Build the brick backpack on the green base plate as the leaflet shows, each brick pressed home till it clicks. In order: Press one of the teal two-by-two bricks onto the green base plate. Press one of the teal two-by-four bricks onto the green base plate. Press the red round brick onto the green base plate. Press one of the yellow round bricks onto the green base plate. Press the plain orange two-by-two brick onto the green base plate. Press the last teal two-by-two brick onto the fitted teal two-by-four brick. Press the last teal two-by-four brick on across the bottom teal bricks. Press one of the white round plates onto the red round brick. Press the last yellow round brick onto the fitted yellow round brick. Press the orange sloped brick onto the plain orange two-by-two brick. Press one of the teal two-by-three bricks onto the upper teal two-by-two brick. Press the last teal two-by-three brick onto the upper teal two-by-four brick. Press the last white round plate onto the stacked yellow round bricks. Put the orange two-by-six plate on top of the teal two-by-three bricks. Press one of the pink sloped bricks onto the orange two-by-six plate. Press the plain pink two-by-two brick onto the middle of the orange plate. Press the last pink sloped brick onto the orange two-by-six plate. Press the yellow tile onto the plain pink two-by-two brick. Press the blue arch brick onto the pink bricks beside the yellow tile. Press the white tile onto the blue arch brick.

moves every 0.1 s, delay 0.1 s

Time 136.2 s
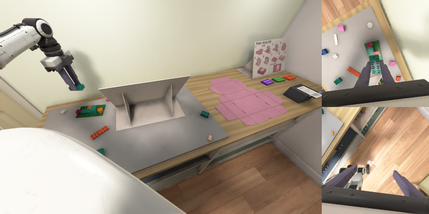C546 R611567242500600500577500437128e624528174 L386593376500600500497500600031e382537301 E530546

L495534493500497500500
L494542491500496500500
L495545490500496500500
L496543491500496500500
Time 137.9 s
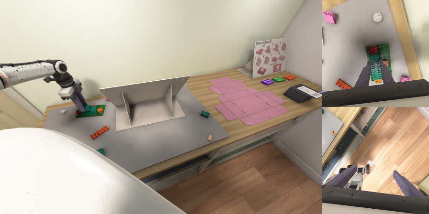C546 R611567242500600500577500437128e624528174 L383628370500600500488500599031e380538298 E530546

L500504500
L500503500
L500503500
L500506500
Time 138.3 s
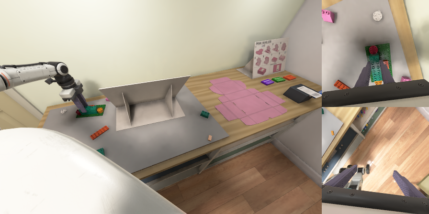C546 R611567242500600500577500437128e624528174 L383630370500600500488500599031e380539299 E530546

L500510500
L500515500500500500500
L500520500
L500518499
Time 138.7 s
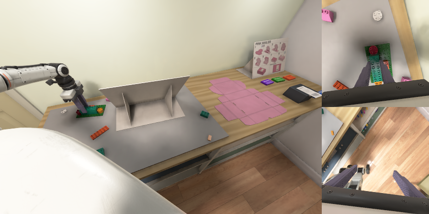C546 R611568243500600500577500437128e623529175 L383631371500600501488499599031e380539300 E530546

L500517499
L500512499
L500506499
L500504500
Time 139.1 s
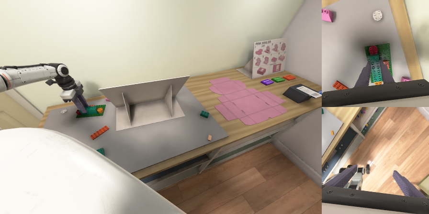C546 R611568242500600500577500437128e624529175 L383631371500600501488499599031e380539300 E530546

L500502500
hold
hold
L500501500500500500513
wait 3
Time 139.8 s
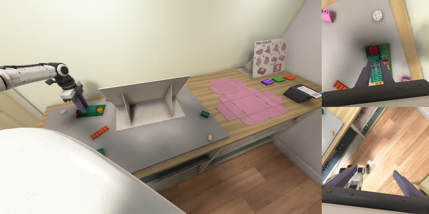C546 R611567242500600500577500437128e624528174 L383631370500600501488499599031e380539299 E530546

hold
hold
hold
hold
L500495499
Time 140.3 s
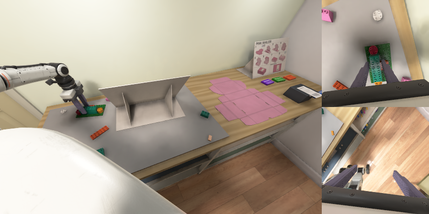C546 R611567242500600500577500437128e624528174 L383631370500600500488500599044e380539299 E530546

L500486499
L500478493500502500500
L500474482500504500500
L499480469500507500500
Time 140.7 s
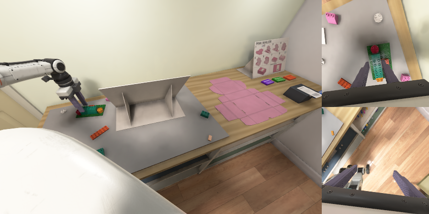C546 R611567242500600500577500437128e624528174 L383624368500600501490499599044e379537296 E530546

L499494459499509500500e484485465
L499504453499510500500
L500506452500511499500
L499506451499511499500
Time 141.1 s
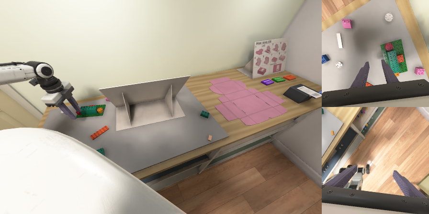C546 R611567242500600500577500437128e624528174 L383622349499600501504499600044e372530281 E530546

L499506452499511500500
L499507452499510500500
L499506452500510499500
L500506454500510499500
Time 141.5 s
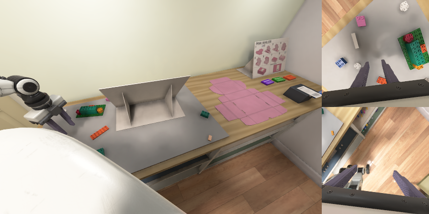C546 R611567242500600500577500437128e624528174 L382625328499600501520499598044e370522265 E530546

L500507456499510500500e502489468
L499509464499508500500
L499510477500505500500
L500509488499503500500
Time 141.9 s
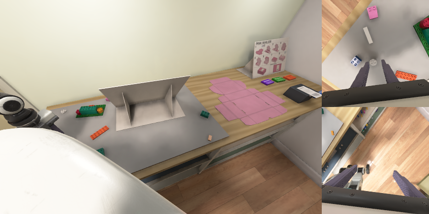C546 R611567242500600500577500437128e624528174 L382628311500600501533499594044e370516251 E530546

L500505495
L500502499
hold
hold
L502507500
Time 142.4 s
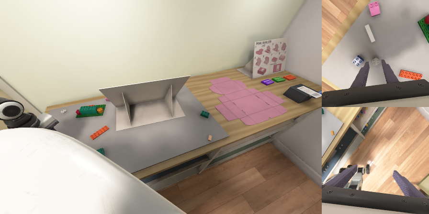C546 R611567242500600500577500437128e624528174 L382630309500600500535500594044e371516251 E530546

L504514501
L503517501
L500516501
L499512500
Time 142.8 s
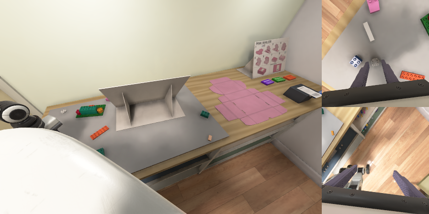C546 R611567242500600500577500437128e624528174 L383635309500600500534500594044e370518254 E530546

L500507500
hold
L500501500
L500500500500500500460
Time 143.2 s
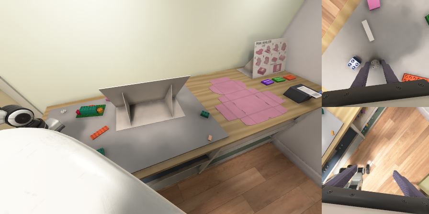C546 R611567242500600500577500437128e624528174 L383639309500600500535500594044e370519256 E530546

L500500500500500500460
L500500500500500500460
hold
L500500500500500500469
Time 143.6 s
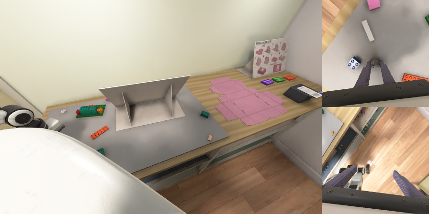C546 R611567242500600500577500437128e624528174 L383639309500600500535500594031e370519257 E530546

hold
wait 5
L500490499
L500480501e501495486
L499471509500498500500
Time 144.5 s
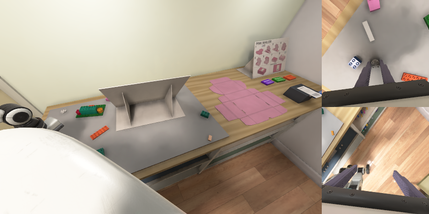C546 R611567242500600500577500437128e624528174 L383636309500600500535500594031e370518255 E530546

L496469519500496500500
L493478532500493500500
L491489543500490500500
L491495548500489500500
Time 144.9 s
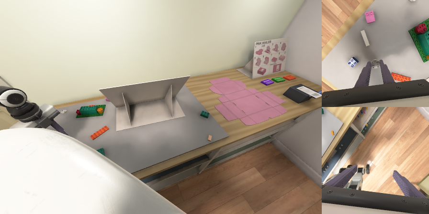C546 R611568242500600500577500437128e624529174 L381625320500600500527500596031e370517255 E530546

L490497549500489500500
L490497548501489500500
L490497548501489500500
L490497548501490501500
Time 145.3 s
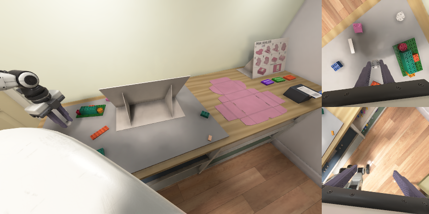C546 R611568242500600500577500437128e624529174 L377623341501600500510500600031e370524271 E530546

L490498547501490501500
L491498545501490501500
L491499542500490501500
L493504531500493501500
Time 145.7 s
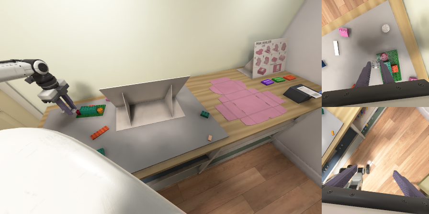C546 R611568242500600500577500437128e624529174 L373622361501600500494500600031e374532287 E530546

L495508518501496501500
L497505508
L498502503
hold
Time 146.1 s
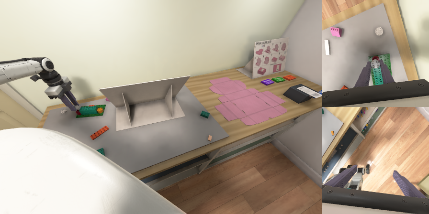C546 R611567242500600500577500437128e624529174 L371625369500600500489500599031e379537296 E530546

hold
hold
hold
L500507500500499500500
L500514500
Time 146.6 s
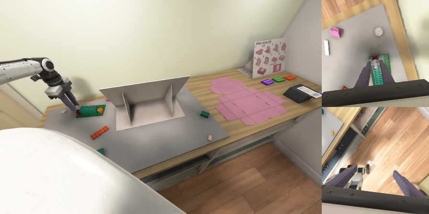C546 R611568242500600500577500437128e624529174 L371625369500600501489499599031e379537296 E530546

L500515500
L501511500
L501507500
L500504500
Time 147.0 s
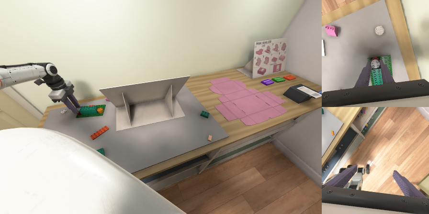C546 R611568242500600500577500437128e624529174 L371631369500600500488500599031e380538298 E530546

L500503500
L500504500
L500506500
L500509500
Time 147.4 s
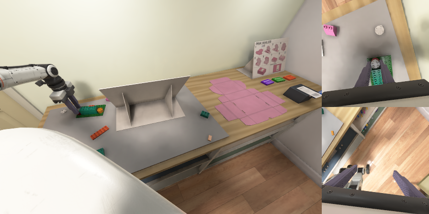C546 R611568242500600500577500437128e624529174 L371632369500600501488499599031e380539298 E530546

L500512500
L500513500
L500514500
L500513500
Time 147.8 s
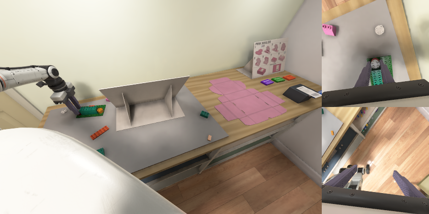C546 R611568243500600500577500437128e623529175 L371633370500600501488499599031e380539300 E530546

L500509500
L500505500
L500503500
L500501500
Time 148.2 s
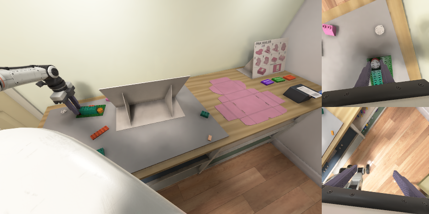C546 R611568242500600500577500437128e624529174 L371633369500600501488499599031e380539299 E530546

hold
hold
hold
L500500500500500500513
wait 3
